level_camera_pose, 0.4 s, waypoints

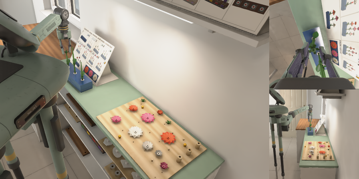R -418 684 1342, 1 100 0, 92 -1 39, 32. Base. Camera 878, 4 59 81, 100 -7 0
R395671585501600500592499539032 B500500500

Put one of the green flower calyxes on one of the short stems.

R395674586501600500592499539027
